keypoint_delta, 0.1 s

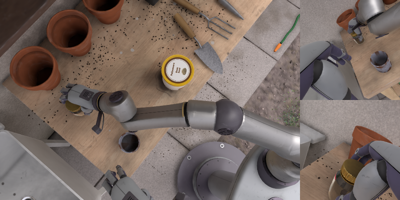R -268 914 160, -36 93 -8, -82 -27 51, 67, tips 17 8 137, 26 95 138, 5 89 138, -15 90 134. L -49 762 -97, 0 100 0, 79 0 -62, 106, tips 17 12 136, 28 -115 137, 5 -116 138, -18 -116 134. Camera 975, 0 98 19, 100 0 0

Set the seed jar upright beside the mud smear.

R500500500496498503504501498t500503500i500497500m500501500r500495500 L500500500
